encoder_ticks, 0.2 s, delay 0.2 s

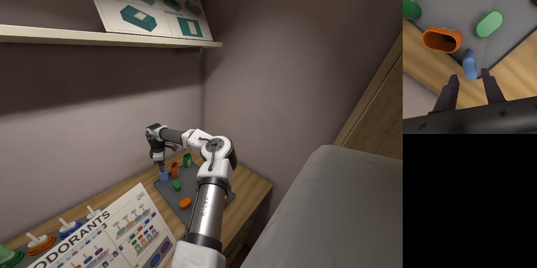R joints 64 106 -105 79 -72 79 133, 780 -268 122, 1 -1 -100, -85 53 -1, 38. Torso joints 685. Base. Head -42 31. Camera 237 -61 651, 64 -58 -51, -67 -74 0
2778,3249,853,2943,1230,2943,3558,38,685,0,0,2048,1565,2396

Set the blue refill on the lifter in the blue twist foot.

2770,3210,821,2943,1200,2903,3564,38,685,0,0,2048,1565,2396
